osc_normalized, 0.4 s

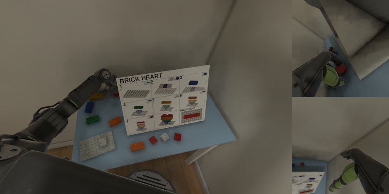R 585 -109 550, -1 0 -100, 100 0 -1, 96, tips 15 -12 123, 21 106 124, 4 106 125, -13 107 122, -28 104 102. L 529 223 19, 10 -7 -99, -35 93 -11, 39, tips 15 -17 125, 24 -71 126, 6 -71 126, -10 -40 66, -21 -39 60. Base. Camera 95 20 652, 58 15 -80, 25 -97 0

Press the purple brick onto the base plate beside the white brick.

[0.000, 0.000, 0.000, 0.000, 0.000, 0.000, -1.00, 0.000, 0.000, 0.000, 0.000, 0.000, 0.000, 0.000, 0.000, 0.000, 0.000, 0.000, 0.000, 0.000, 0.000, 0.000, -0.001, 0.004, 0.002, 0.000, 0.000, 0.000, 0.57, -0.003, -0.034, -0.004, 0.000, 0.055, -0.006, 0.000, 0.048, -0.006, 0.000, 0.000, 0.000, 0.000, 0.000, 0.000, 0.000, 0.000, 0.000]
